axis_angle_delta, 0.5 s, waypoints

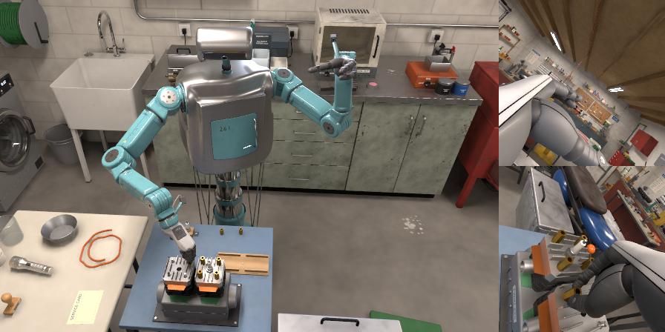R 558 -321 985, 0 0 -100, 94 35 0, 2, tips 13 35 124, 18 58 126, 7 45 70. L 512 151 1552, 27 -96 5, -92 -28 -27, 96, tips 15 12 123, 21 -106 124, 4 -106 125. Base. Camera 1383 -418 2015, -73 28 -62, 36 93 0

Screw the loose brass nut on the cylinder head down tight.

right position: 0.0 0.0 0.0; gripper: 0.9; thumb: 0.1 -0.5 -0.1; index: -0.1 0.6 -0.1; middle: 0.0 0.0 -0.1
left position: 0.0 0.0 0.0
base: 0.0 0.0 0.0
